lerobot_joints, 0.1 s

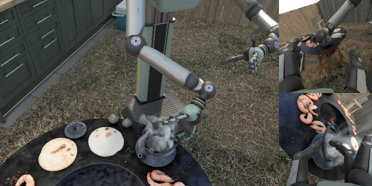R joints 49 26 -74 69 6 -95 148, 684 -333 118, 37 -78 -51, -44 -63 64, 17, tips 0 -18 145, 23 100 132, 0 17 147, -23 100 132. L joints 28 45 -35 97 -47 29 103, 535 59 274, 13 -98 -13, -92 -7 -39, 126, tips 0 76 145, 23 -74 147, 0 -74 147, -23 -74 147. Torso joints 742. Camera 1124 -741 850, -67 35 -66, 43 90 4
{"right_j1.pos": 48.6, "right_j2.pos": 25.7, "right_j3.pos": -73.7, "right_j4.pos": 68.5, "right_j5.pos": 6.3, "right_j6.pos": -95.4, "right_j7.pos": 148.0, "right_grip.pos": 14, "right_thumb_x.pos": 0.0, "right_thumb_y.pos": -18.0, "right_thumb_z.pos": 145.0, "right_index_x.pos": 23.0, "right_index_y.pos": 100.0, "right_index_z.pos": 131.6, "right_middle_x.pos": 0.0, "right_middle_y.pos": 16.7, "right_middle_z.pos": 146.9, "right_ring_x.pos": -23.0, "right_ring_y.pos": 100.0, "right_ring_z.pos": 131.6, "left_j1.pos": 27.7, "left_j2.pos": 44.6, "left_j3.pos": -35.5, "left_j4.pos": 97.2, "left_j5.pos": -47.4, "left_j6.pos": 29.5, "left_j7.pos": 103.5, "left_grip.pos": 100, "left_thumb_x.pos": 0.0, "left_thumb_y.pos": 75.8, "left_thumb_z.pos": 144.9, "left_index_x.pos": 23.0, "left_index_y.pos": -74.1, "left_index_z.pos": 146.5, "left_middle_x.pos": 0.0, "left_middle_y.pos": -74.1, "left_middle_z.pos": 146.5, "left_ring_x.pos": -23.0, "left_ring_y.pos": -74.1, "left_ring_z.pos": 146.5, "t1.pos": 741.9}

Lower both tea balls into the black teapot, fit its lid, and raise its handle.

{"right_j1.pos": 49.9, "right_j2.pos": 23.5, "right_j3.pos": -78.7, "right_j4.pos": 63.2, "right_j5.pos": 4.2, "right_j6.pos": -92.9, "right_j7.pos": 146.1, "right_grip.pos": 13, "right_thumb_x.pos": 0.0, "right_thumb_y.pos": -17.7, "right_thumb_z.pos": 144.6, "right_index_x.pos": 23.0, "right_index_y.pos": 103.1, "right_index_z.pos": 128.4, "right_middle_x.pos": 0.0, "right_middle_y.pos": 16.3, "right_middle_z.pos": 146.8, "right_ring_x.pos": -23.0, "right_ring_y.pos": 103.1, "right_ring_z.pos": 128.4, "left_j1.pos": 27.7, "left_j2.pos": 44.6, "left_j3.pos": -35.5, "left_j4.pos": 97.1, "left_j5.pos": -47.4, "left_j6.pos": 29.5, "left_j7.pos": 103.5, "left_grip.pos": 100, "left_thumb_x.pos": 0.0, "left_thumb_y.pos": 75.8, "left_thumb_z.pos": 144.8, "left_index_x.pos": 23.0, "left_index_y.pos": -74.1, "left_index_z.pos": 146.5, "left_middle_x.pos": 0.0, "left_middle_y.pos": -74.1, "left_middle_z.pos": 146.5, "left_ring_x.pos": -23.0, "left_ring_y.pos": -74.1, "left_ring_z.pos": 146.5, "t1.pos": 741.9}
